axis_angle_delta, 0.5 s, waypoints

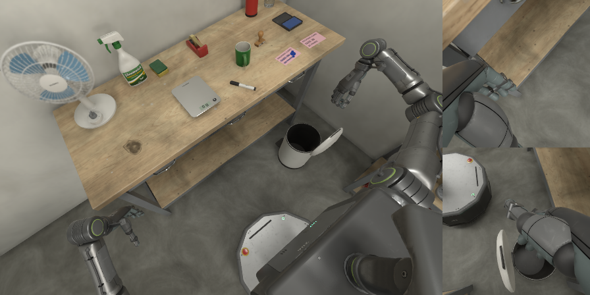R 390 -686 814, -57 -16 -81, 44 77 -46, 0, tips 76 114 95, 27 96 125, 5 100 133, -15 93 126, -37 82 109. L 538 461 785, -46 1 -89, -84 32 43, 114, tips 18 13 147, 25 -124 148, 5 -125 149, -15 -125 145, -33 -123 122. Camera 240 163 1645, 39 -20 -90, -60 -80 -8

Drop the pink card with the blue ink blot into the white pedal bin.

right position: 13.0 4.0 6.5; rotation: -0.20 -0.58 -0.79 34.6; thumb: 0.0 0.0 -0.1; index: 0.0 0.0 0.0; middle: 0.0 0.0 0.0; ring: 0.0 0.0 0.0; little: 0.0 0.0 0.0
left position: 0.0 0.0 0.1; thumb: 0.0 0.0 0.0; index: 0.0 0.0 0.0; middle: 0.0 0.0 0.0
